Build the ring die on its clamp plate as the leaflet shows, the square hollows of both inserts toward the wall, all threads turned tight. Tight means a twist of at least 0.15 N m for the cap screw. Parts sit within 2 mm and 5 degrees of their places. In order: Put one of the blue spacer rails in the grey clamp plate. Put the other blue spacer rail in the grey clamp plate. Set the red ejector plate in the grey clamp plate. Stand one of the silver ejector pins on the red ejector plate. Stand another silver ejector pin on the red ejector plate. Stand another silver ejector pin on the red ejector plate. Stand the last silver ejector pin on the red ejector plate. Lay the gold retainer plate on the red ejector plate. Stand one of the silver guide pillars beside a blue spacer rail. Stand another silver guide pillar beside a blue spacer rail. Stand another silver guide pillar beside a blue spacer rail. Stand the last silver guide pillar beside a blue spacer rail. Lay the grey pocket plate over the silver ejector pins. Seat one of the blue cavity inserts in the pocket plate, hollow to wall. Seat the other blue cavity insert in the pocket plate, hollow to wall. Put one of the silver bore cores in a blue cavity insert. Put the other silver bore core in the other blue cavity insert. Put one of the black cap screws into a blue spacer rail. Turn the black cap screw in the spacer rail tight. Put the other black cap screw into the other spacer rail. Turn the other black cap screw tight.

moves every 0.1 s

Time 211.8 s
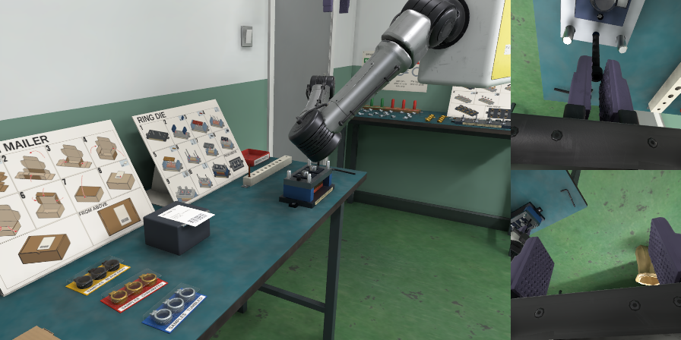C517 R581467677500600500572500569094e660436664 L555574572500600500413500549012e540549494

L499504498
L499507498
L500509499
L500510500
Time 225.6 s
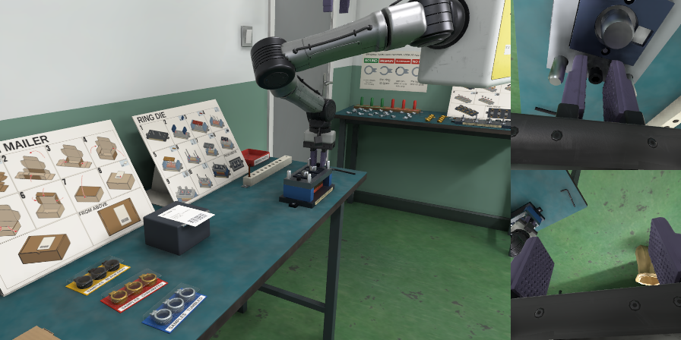C517 R581467677500600500572500569094e660436664 L555592572500600500407500537019e514508512

L500493500500495500500
L500486500500489500500
L500485500500477500500
L500489500500465500500e500500495
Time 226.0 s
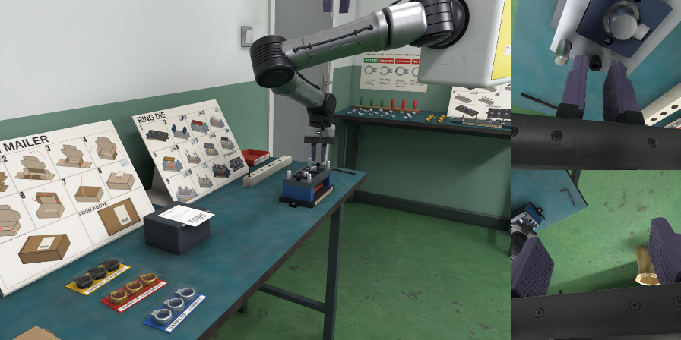C517 R581467677500600500572500569094e660436664 L555587572500600500401500514019e513506510

L501495500500454500500
L500498500500446500500
L500500500500443500500
L500500500500442500500
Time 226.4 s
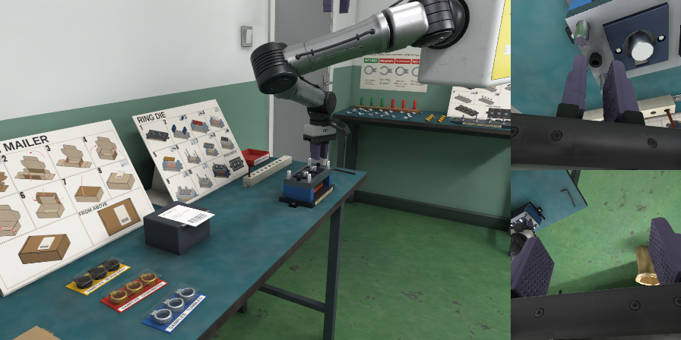C517 R581467677500600500572500569094e660436664 L555586572500600500419500442019e514510507

L500500500500442500500
L500501500500441500500
L500501500499441500500
L500500500499442500500e504510495
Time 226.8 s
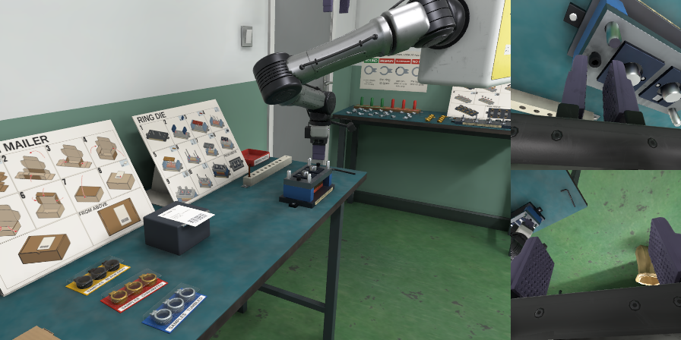C517 R581467677500600500572500569094e660436664 L555586572500600500479500402019e516516504

L500500500500442500500
L500500500500442501500
L501500500500441501500
L501500500500442500500
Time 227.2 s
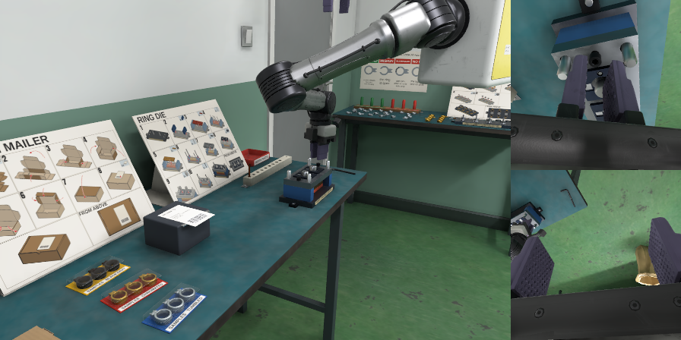C517 R581467677500600500572500569094e660436664 L555586572500600500567500426019e519521501

L500500500500442500500
L499500500500441500500
L500500500500442500500e506511495
L500501500500442500500
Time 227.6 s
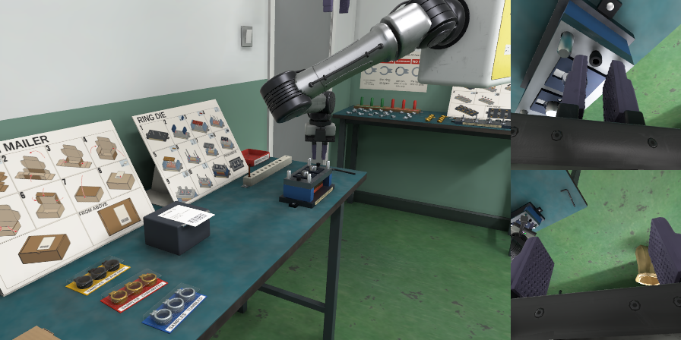C517 R581467677500600500572500569094e660436664 L555586572500600500600500499019e521526498

L500500500500442501500
L501500500500441500500
L501500500500442500500
L500501500500442500500e509512496
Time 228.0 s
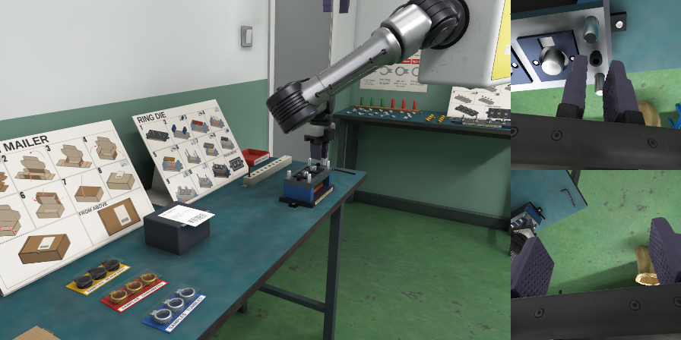C517 R581467677500600500572500569094e660436664 L555586572500600500574500567019e525532496

L500501500500442500500
L500500500500442500500
L500500500499442500500
L500500500499443500500
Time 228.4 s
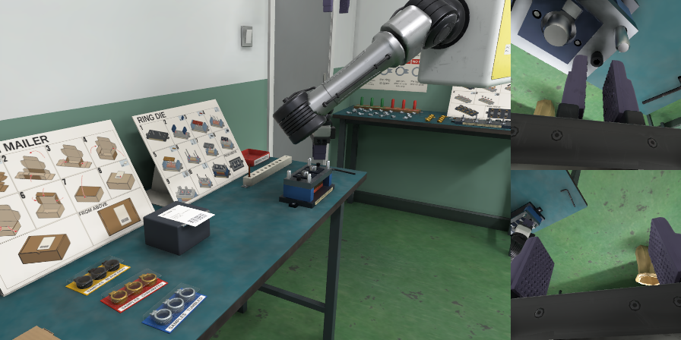C517 R581467677500600500572500569094e660436664 L555586572501600500490501600019e530538494

L500502500500448501500
L500504500500457501500e510512497
L500510500500470500500
L499514500500483500500
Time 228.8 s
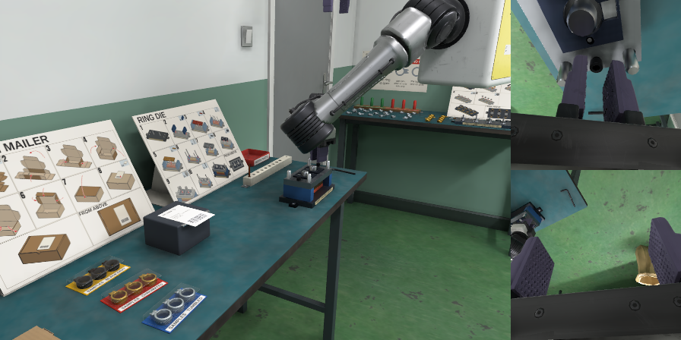C517 R581467677500600500572500569094e660436664 L555589572500600500440501580019e534544493

L500513500500492500500
L501508500500498500481
hold
L500501500
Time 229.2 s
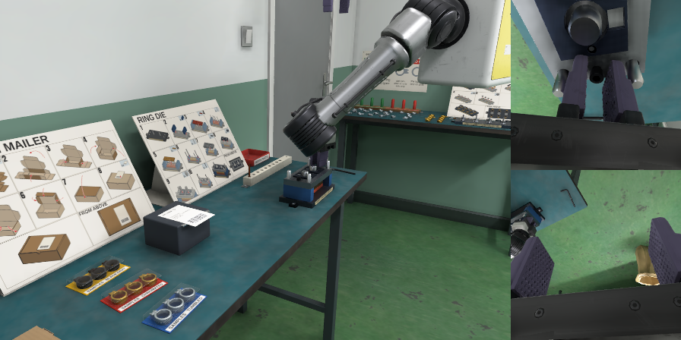C517 R581467677500600500572500569094e660436664 L555592572501600500437501577019e536545492

hold
L500500499500500500500
hold
L500500499500502500500
L500500499500512500500
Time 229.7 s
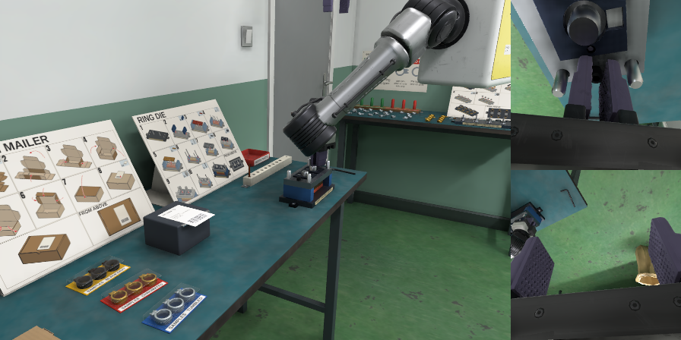C517 R581467677500600500572500569094e660436664 L555592572500600500437500578011e536545492

L500500499500525500500
L500500499500542500500
L500500499500555500500e485483505
L500500499500561500500
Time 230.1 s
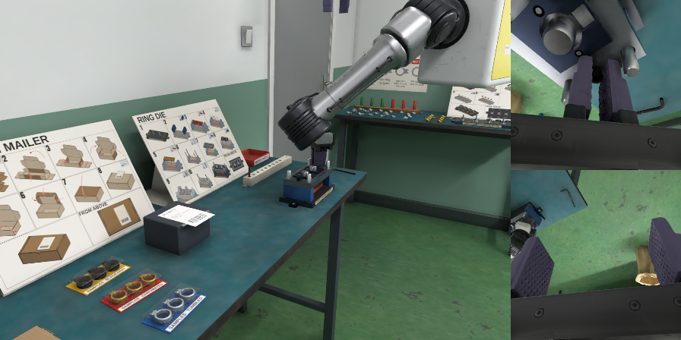C517 R581467677500600500572500569094e660436664 L555592572500600500476500597011e532541493

L500500499500562500500
L500500499500562500500
L500500499500562500500e487483507
L500500499500562500500
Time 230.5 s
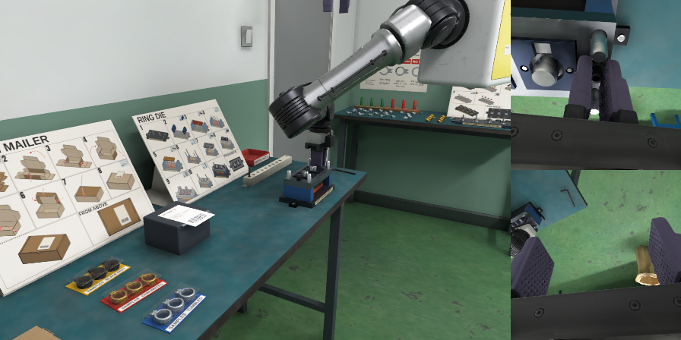C517 R581467677500600500572500569094e660436664 L555592572500600500569500572011e526534496

L500500499500562500500
L500500499500561500500
L500500499500561500500e490484508
L500500499499562500500
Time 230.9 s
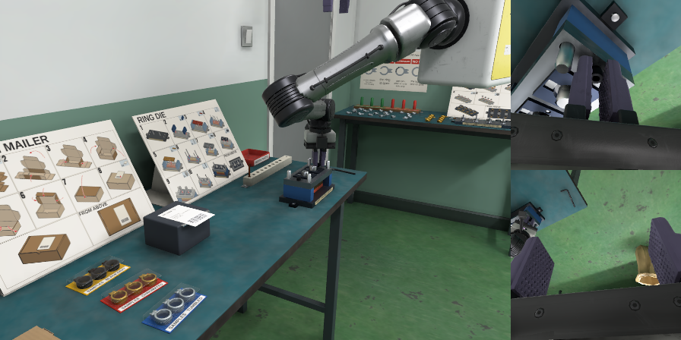C517 R581467677500600500572500569094e660436664 L555592572500600501600500504011e522528499

L500500499499562500500
L500500499500562500500
L500500499500562500500
L500500499500562500500e492483509
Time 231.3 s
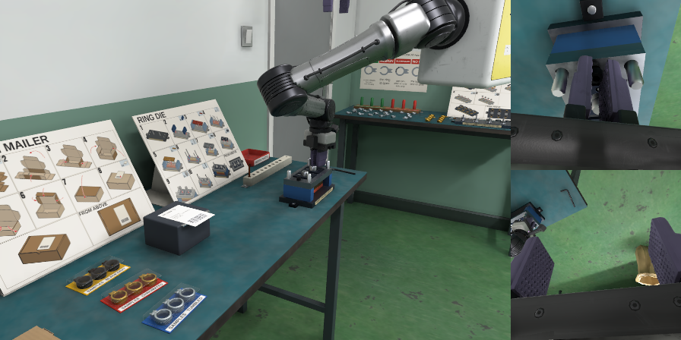C517 R581467677500600500572500569094e660436664 L555592572500600500566500425011e519522502

L500500499499562500500
L500500499499563500500
L500500499500562500500
L500500499500562500500
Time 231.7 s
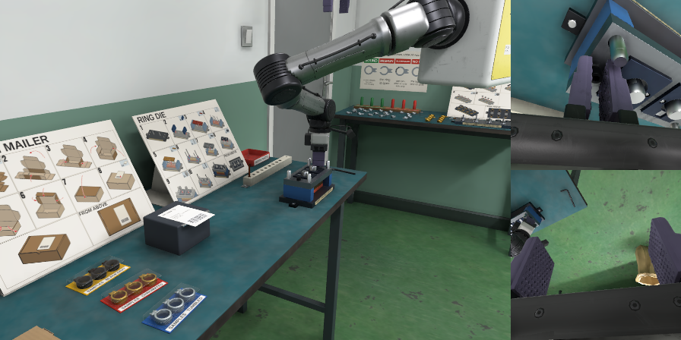C517 R581467677500600500572500569094e660436664 L555592572500600500472500404011e516516506

L500500499500562500500
L500500499500562500500
L500500500500562500500e495483514
L500500500500562500500
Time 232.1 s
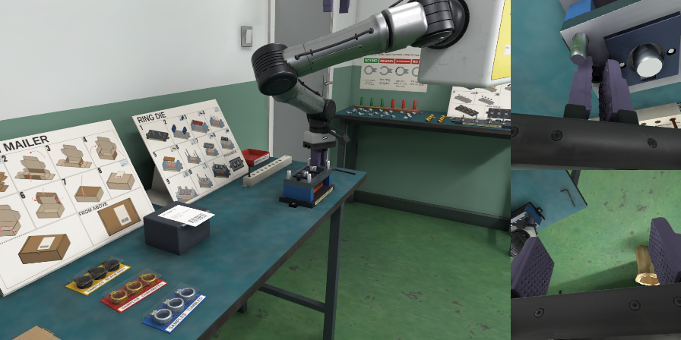C517 R581467677500600500572500569094e660436664 L555592572500600500408500461011e514510510

L500500499500560500500
L500500499500550500500
L500500499499536500500
L500500499499520500500
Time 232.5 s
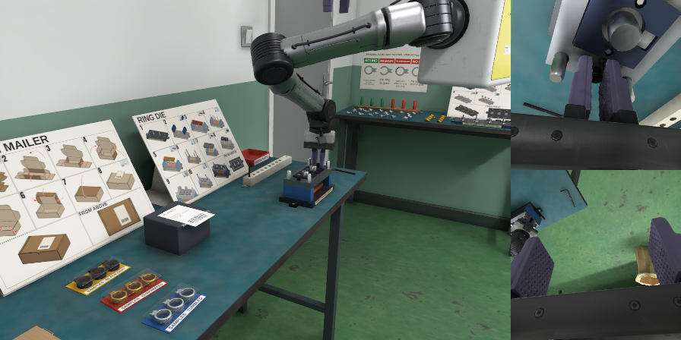C517 R581467677500600500572500569094e660436664 L555592572500600500405500531011e513505515

hold
L500500499500501500500
hold
L500500499500500500510
L500500499500499500507
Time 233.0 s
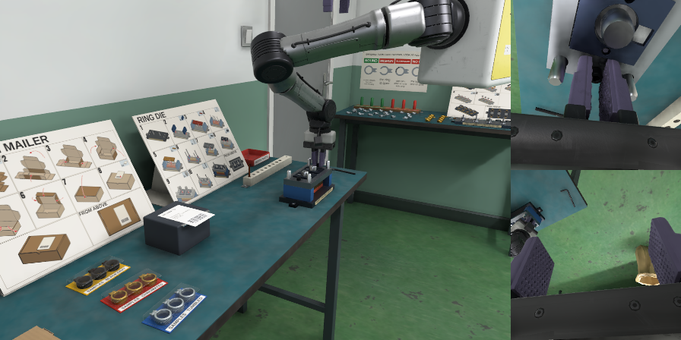C517 R581467677500600500572500569094e660436664 L555592572500600500407500538011e513504515

hold
hold
L500499501
L500492501500495500500
